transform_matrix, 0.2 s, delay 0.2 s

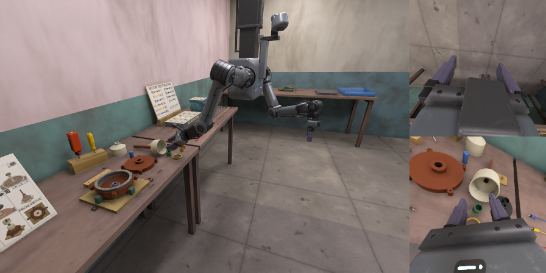R -271 -601 898, -84 -12 -52, -40 80 45, 50. L 462 -44 873, 0 0 -100, 7 -100 0, 94. Base. Camera 461 -1398 1374, -48 79 -38, 86 50 -3
right matrix: -0.361 -0.397 -0.844 -0.271 -0.589 0.798 -0.123 -0.601 0.723 0.453 -0.522 0.898; gripper: 0.050
left matrix: 0.998 0.069 0.004 0.462 0.069 -0.998 -0.001 -0.044 0.004 0.001 -1.000 0.873; gripper: 0.094
base: 0.000 0.000 0.000

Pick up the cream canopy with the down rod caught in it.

right matrix: -0.341 -0.212 -0.916 -0.289 -0.346 0.934 -0.088 -0.598 0.874 0.287 -0.392 0.890
